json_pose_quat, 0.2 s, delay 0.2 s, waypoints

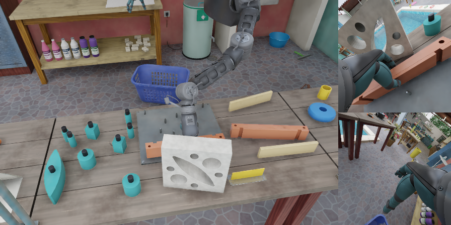R 389 -514 1063, 0 0 -100, 100 0 0, 96, tips 15 -12 123, 21 106 124, 4 106 125, -13 107 122. L 642 667 916, 2 -1 -100, -31 -95 0, 28, tips 14 -23 124, 23 -66 126, 6 -66 125, -10 -43 56. Base. Camera 1009 1282 1721, -32 -68 -66, -90 44 -2
{"right": {"position": [0.389, -0.514, 1.063], "rotation": [0.000, 0.707, 0.707, 0.000], "gripper": 0.096, "thumb": [0.015, -0.012, 0.123], "index": [0.021, 0.106, 0.124], "middle": [0.004, 0.106, 0.125], "ring": [-0.013, 0.107, 0.122]}, "left": {"position": [0.642, 0.667, 0.916], "rotation": [0.002, 0.988, -0.156, 0.010], "gripper": 0.028, "thumb": [0.014, -0.023, 0.124], "index": [0.023, -0.066, 0.126], "middle": [0.006, -0.066, 0.125], "ring": [-0.010, -0.043, 0.056]}, "base": [0.000, 0.000, 0.000]}

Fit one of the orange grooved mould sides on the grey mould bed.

{"right": {"position": [0.390, -0.514, 1.063]}, "left": {"position": [0.642, 0.667, 0.906], "rotation": [0.002, 0.988, -0.157, 0.010], "gripper": 0.014, "thumb": [0.014, -0.030, 0.123], "index": [0.023, -0.063, 0.124], "middle": [0.006, -0.063, 0.124], "ring": [-0.010, -0.042, 0.056]}}
